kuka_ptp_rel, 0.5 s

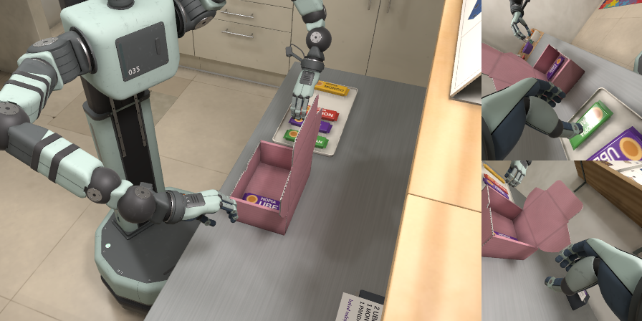R joints 104 45 58 81 4 -35 -93, 599 -133 988, 17 40 -90, 33 84 43, 30, tips 13 18 104, 18 60 105, 3 60 105, -10 61 102. L joints 141 23 -36 114 -48 -25 -86, 405 318 934, 1 0 -100, -44 90 0, 52, tips 12 -7 105, 18 -71 105, 3 -72 105, -10 -72 102. Torso joints 730. Base. Camera 1127 -528 1779, -55 47 -69, 66 75 -1

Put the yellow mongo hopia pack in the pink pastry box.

R: GRIP(29.6)
L: PTP_REL {A1 -1.27, A2 17.08, A3 -11.53, A4 -18.35, A5 -5.99, A6 -15.71, A7 -6.17}
L: GRIP(52.6)
